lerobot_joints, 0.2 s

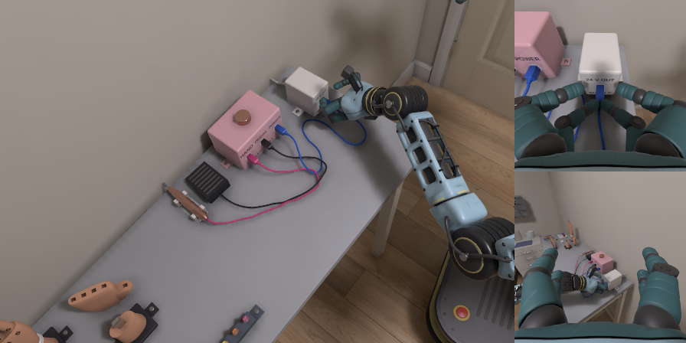R joints 11 29 17 141 -108 67 -99, 467 -180 1173, 74 67 -10, 67 -74 -1, 112, tips 19 -66 131, 19 66 131, -19 66 131, -19 -66 131. L joints 33 -3 -43 79 -10 -58 127, 637 -42 878, 81 -19 -56, -23 -97 0, 36, tips 19 26 111, 19 -26 111, -19 -9 128, -19 8 127. Torso joints 679. Base. Camera 363 552 1726, 35 -36 -86, -87 -46 -16
{"right_j1.pos": 10.8, "right_j2.pos": 28.5, "right_j3.pos": 17.2, "right_j4.pos": 140.6, "right_j5.pos": -108.1, "right_j6.pos": 67.2, "right_j7.pos": -99.4, "right_grip.pos": 100, "right_thumb_x.pos": 18.6, "right_thumb_y.pos": -65.9, "right_thumb_z.pos": 131.2, "right_index_x.pos": 18.6, "right_index_y.pos": 65.7, "right_index_z.pos": 131.2, "right_middle_x.pos": -18.6, "right_middle_y.pos": 65.7, "right_middle_z.pos": 131.2, "right_ring_x.pos": -18.6, "right_ring_y.pos": -65.7, "right_ring_z.pos": 131.2, "left_j1.pos": 33.1, "left_j2.pos": -2.5, "left_j3.pos": -43.3, "left_j4.pos": 79.2, "left_j5.pos": -10.0, "left_j6.pos": -57.5, "left_j7.pos": 126.9, "left_grip.pos": 32, "left_thumb_x.pos": 18.6, "left_thumb_y.pos": 26.2, "left_thumb_z.pos": 110.7, "left_index_x.pos": 18.6, "left_index_y.pos": -26.0, "left_index_z.pos": 110.7, "left_middle_x.pos": -18.6, "left_middle_y.pos": -8.8, "left_middle_z.pos": 128.0, "left_ring_x.pos": -18.6, "left_ring_y.pos": 8.0, "left_ring_z.pos": 127.4, "t1.pos": 679.3, "forward.pos": 0.0, "left.pos": 0.0, "turn_left.pos": 0.0}

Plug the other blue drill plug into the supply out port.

{"right_j1.pos": 10.7, "right_j2.pos": 28.5, "right_j3.pos": 17.2, "right_j4.pos": 140.6, "right_j5.pos": -108.1, "right_j6.pos": 67.2, "right_j7.pos": -99.3, "right_grip.pos": 100, "right_thumb_x.pos": 18.6, "right_thumb_y.pos": -65.8, "right_thumb_z.pos": 131.2, "right_index_x.pos": 18.6, "right_index_y.pos": 65.7, "right_index_z.pos": 131.2, "right_middle_x.pos": -18.6, "right_middle_y.pos": 65.7, "right_middle_z.pos": 131.2, "right_ring_x.pos": -18.6, "right_ring_y.pos": -65.7, "right_ring_z.pos": 131.2, "left_j1.pos": 32.9, "left_j2.pos": -2.4, "left_j3.pos": -43.3, "left_j4.pos": 79.6, "left_j5.pos": -10.0, "left_j6.pos": -57.7, "left_j7.pos": 126.9, "left_grip.pos": 33, "left_thumb_x.pos": 18.6, "left_thumb_y.pos": 26.3, "left_thumb_z.pos": 110.7, "left_index_x.pos": 18.6, "left_index_y.pos": -26.0, "left_index_z.pos": 110.5, "left_middle_x.pos": -18.6, "left_middle_y.pos": -11.8, "left_middle_z.pos": 125.5, "left_ring_x.pos": -18.6, "left_ring_y.pos": 11.5, "left_ring_z.pos": 124.9, "t1.pos": 679.3, "forward.pos": -0.1, "left.pos": 0.0, "turn_left.pos": 0.0}
